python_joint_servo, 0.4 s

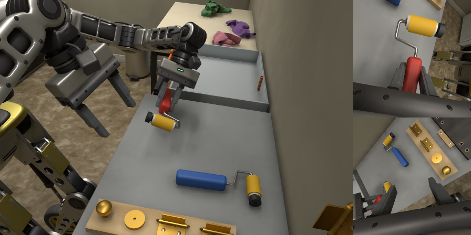R joints 93 42 -64 124 -99 101 103, 417 -121 1079, 47 12 -88, -35 -88 -31, 69. L joints 60 35 -46 86 -82 99 -32, 460 125 945, -22 -55 -80, -93 -12 34, 28. Torso joints 377. Base. Camera 587 -510 1395, -11 79 -60, 98 19 7
right.servo_j([1.615, 0.737, -1.112, 2.167, -1.736, 1.756, 1.805])
right.gripper.move(0.069)
left.servo_j([1.044, 0.619, -0.797, 1.500, -1.432, 1.732, -0.557])
left.gripper.move(0.028)
torso.move(0.377)
base.move(0.000, 0.000, 0.000)

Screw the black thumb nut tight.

right.servo_j([1.615, 0.738, -1.112, 2.167, -1.736, 1.756, 1.807])
left.servo_j([1.038, 0.680, -0.841, 1.606, -1.598, 1.675, -0.707])
left.gripper.move(0.000)
